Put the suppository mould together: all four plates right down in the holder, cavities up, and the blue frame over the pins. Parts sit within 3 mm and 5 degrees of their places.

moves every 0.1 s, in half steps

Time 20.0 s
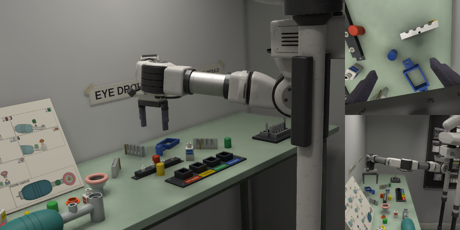C513 R474596624498600497428500569106e487538535

R399520488508478493500
R413534489504490498500
R446542494
R478542499502500501500
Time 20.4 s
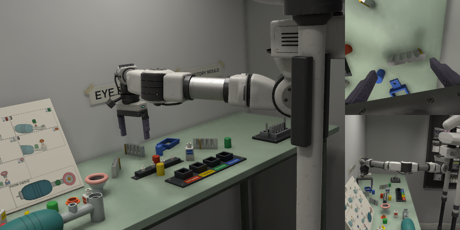C513 R459603622500600500423500564106e487543535

R497526500
R500508500
hold
hold
R499500504
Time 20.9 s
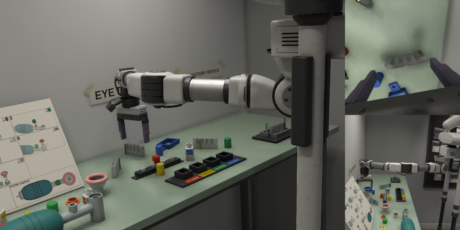C513 R459605622500600500423500564106e486545535

R497500508
R497500508
R497500508
R498500506500502500500
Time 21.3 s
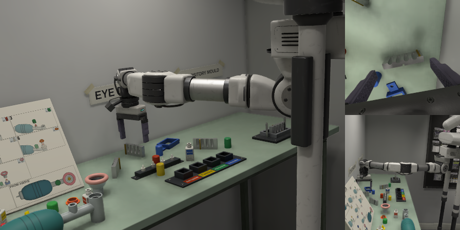C513 R458605623500600500423500564106e487545537

hold
hold
hold
R500510500
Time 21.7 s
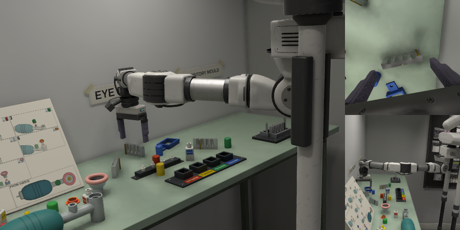C513 R458605624500600500423500564106e488545537

R500520500
R500526500
R500524500500500500493
R500524500
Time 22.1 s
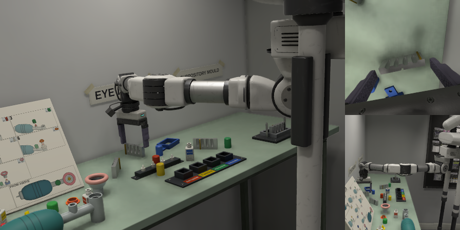C513 R458610623500600500423500564106e487547537

R500522500
R500514500
hold
hold
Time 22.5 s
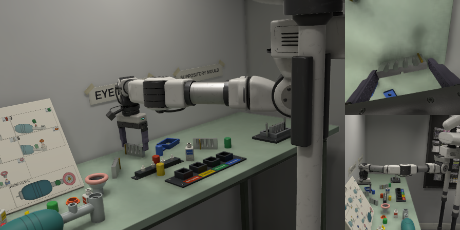C513 R458613623500600500423500564099e488549537

R500500500500500500479
hold
hold
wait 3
R500484500
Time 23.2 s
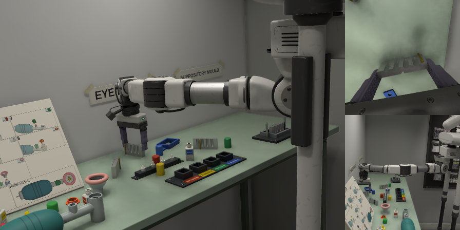C513 R458613623500600500423500564089e488549537

R500466500
R500442500
R506424499
R533418503498506499500
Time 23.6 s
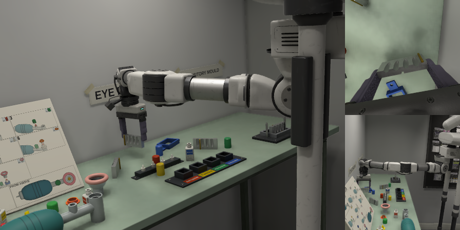C513 R458602623500600500423500564089e487543537

R564426509500514500500
R591452512500526500500
R607478514500536500500
R616494516498542499500
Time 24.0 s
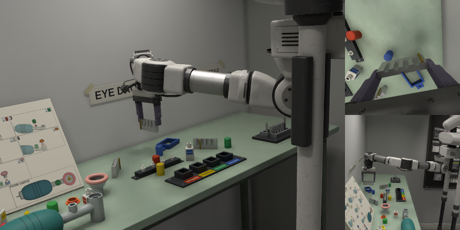C513 R476591626500600500436500577089e487537535

R618498517498544499500
R616498516501546498500
R616498516501546498500
R617500514500546500500
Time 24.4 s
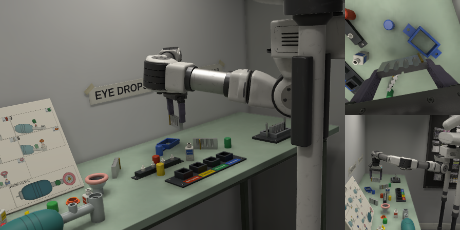C513 R502591629500600500466500594089e489536539

R616500516500548500500
R615498515500546497500
R615498515500546497500e526508545
R615500515500546500500
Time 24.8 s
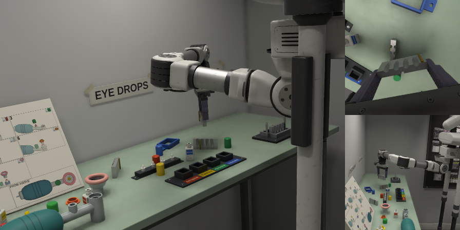C513 R528591633501600499501501600089e494536548

R616500516500546500500
R616498516500546500500
R615498515501546498500
R615500515501546498500
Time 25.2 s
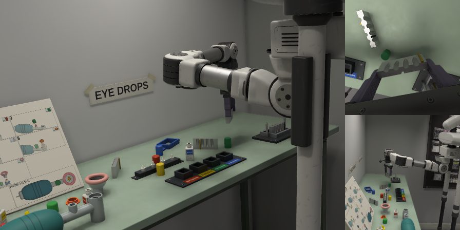C513 R553591636500600499535501594089e503536560

R616500516498546499500
R615500517498546499500
R613500516501544498500
R612502515501536498500
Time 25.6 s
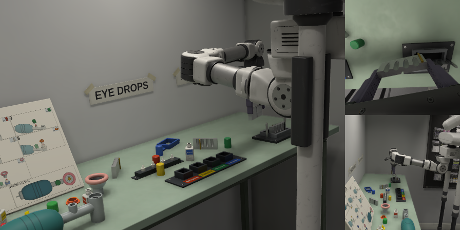C513 R578591639500600498565501576089e517537572

R609508513500528500500
R591520512500516500500
R566528510500508500500e548520526
R536530505e525522514
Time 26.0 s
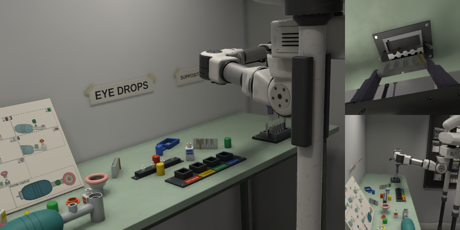C513 R598595642500600498575502566089e532539581

R514528501e508520506
R503516500e500508500
R500506500e498502499
hold
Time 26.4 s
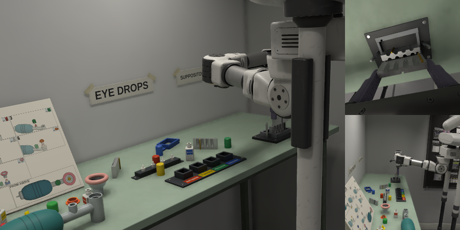C513 R600599642500600498576501566089e533542582

hold
hold
R500504497
R500506497
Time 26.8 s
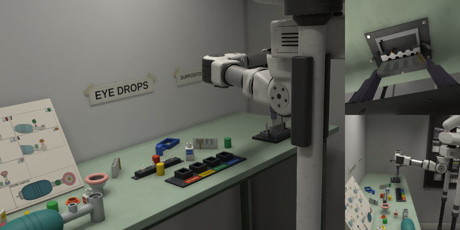C513 R600599642500600498575501566089e533542582

R500510497501500498500
R498510499
R500510500
R500510500
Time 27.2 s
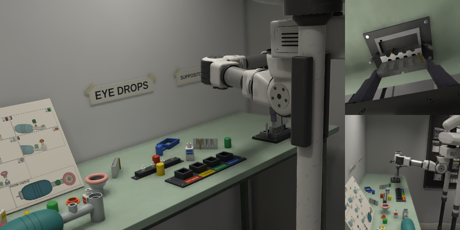C513 R600602642501600499575501566089e532543582

R500512500
R500510500
R500510500
R500510500
